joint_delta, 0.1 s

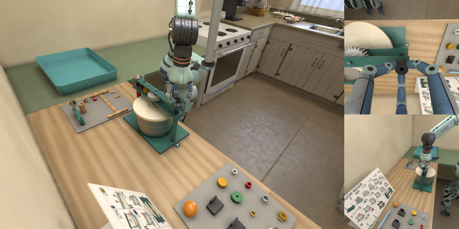R joints -47 38 74 -4 65 -12, 408 429 262, -1 0 -100, 50 87 -1, 23, tips 0 -20 146, 19 9 146, -15 9 146. Torso joints 306. Base. Camera 828 818 661, -55 -53 -64, -74 67 7

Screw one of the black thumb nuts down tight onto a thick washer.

R499499504499497501485t501515493i482490491m514491492 B500500500
